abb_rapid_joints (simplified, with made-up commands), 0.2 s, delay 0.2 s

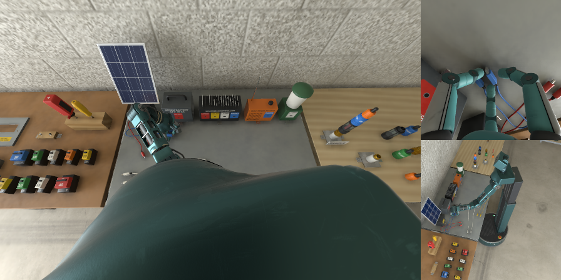R joints -10 28 74 -41 -104 -93, 532 6 19, 0 -1 -100, -4 100 -1, 32, tips 0 -24 153, 21 12 152, -21 12 152. Torso joints 678. Base. Head -25 64. Camera 86 -26 752, 39 -18 -90, -42 -91 0
MoveAbsJ [-9.8,28.1,74.1,-41.4,-104.0,-92.5], v10, fine, tool0;
g_MoveTo 32.0;
Set_thumb [0.0,-24.2,152.7];
Set_index [20.9,12.1,152.2];
Set_middle [-21.3,12.3,152.4];
Set_torso [678.5];
Set_base [0.0,0.0,0.0];
Set_head [-25.0,64.2];

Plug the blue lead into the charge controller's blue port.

MoveAbsJ [-9.7,28.3,73.0,-41.2,-103.2,-91.9], v30, fine, tool0;
g_MoveTo 17.8;
Set_thumb [0.0,-15.4,152.7];
Set_index [15.0,8.9,152.3];
Set_middle [-15.1,8.0,152.5];
